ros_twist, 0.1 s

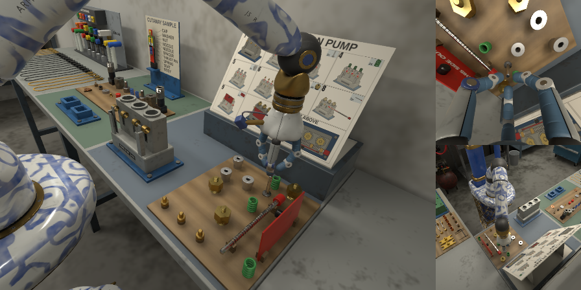R 539 -252 899, 1 0 -100, 94 33 0, 20, tips 0 -18 147, 16 9 147, -16 9 147. Base. Camera 110 -453 1237, 63 56 -54, 69 -72 7

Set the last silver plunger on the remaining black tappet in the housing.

twist: {linear: {x: 0.000, y: -0.003, z: -0.063}, angular: {x: 0.00, y: 0.00, z: 0.00}}
gripper: {position: 0.020}
thumb: {thumb_x: 0.000, thumb_y: 0.000, thumb_z: 0.000}
index: {index_x: 0.000, index_y: 0.000, index_z: 0.000}
middle: {middle_x: 0.000, middle_y: 0.000, middle_z: 0.000}
cmd_vel: {linear: {x: 0.000, y: 0.000}, angular: {z: 0.00}}
